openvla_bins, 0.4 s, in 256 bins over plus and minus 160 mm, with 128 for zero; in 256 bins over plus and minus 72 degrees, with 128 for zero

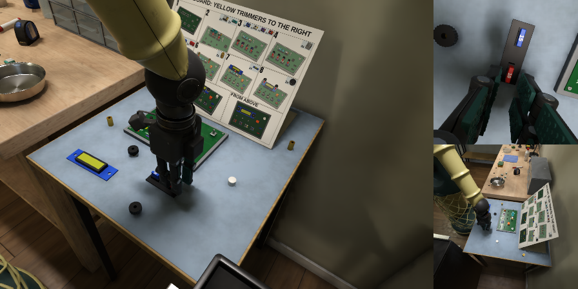R -82 67 555, -10 72 69, 55 -54 64, 21. Base. Camera 494, 9 -71 -70

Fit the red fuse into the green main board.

128 130 130 128 128 128 48 128 128 128
